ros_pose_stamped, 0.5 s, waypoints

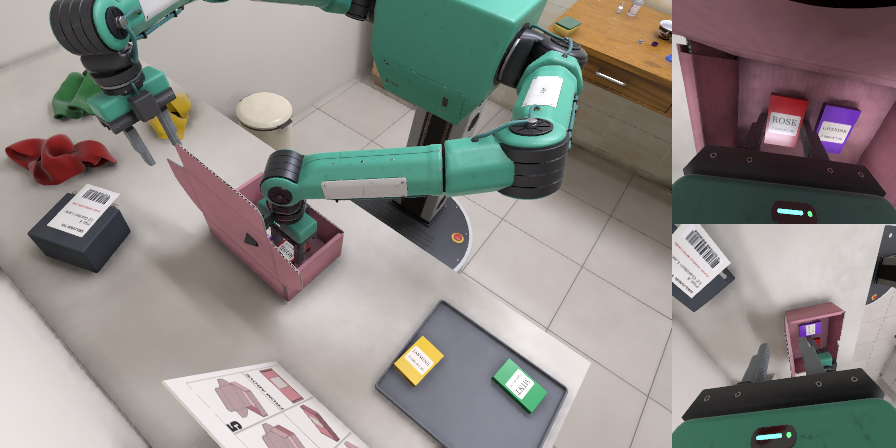R 754 -168 224, -7 21 -97, -100 4 8, 44. L 664 35 20, 0 0 -100, -5 -100 0, 48. Base. Camera 1008 376 737, -51 -34 -79, -63 78 6
right_pose: {position: {x: 0.7538, y: -0.1684, z: 0.2241}, orientation: {x: -0.685, y: 0.720, z: 0.103, w: 0.047}}
right_gripper: {position: 0.0440}
left_pose: {position: {x: 0.6640, y: 0.0349, z: 0.0199}, orientation: {x: -1.000, y: 0.027, z: 0.002, w: 0.001}}
left_gripper: {position: 0.0484}
base: {forward: 0.0000, left: 0.0000, turn_left: 0.000}

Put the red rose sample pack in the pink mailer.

right_pose: {position: {x: 0.7537, y: -0.1682, z: 0.2241}, orientation: {x: -0.685, y: 0.720, z: 0.103, w: 0.047}}
left_pose: {position: {x: 0.6641, y: 0.0375, z: 0.0198}, orientation: {x: -1.000, y: 0.026, z: 0.002, w: 0.001}}
left_gripper: {position: 0.0435}
base: {forward: 0.0001, left: 0.0000, turn_left: 0.000}
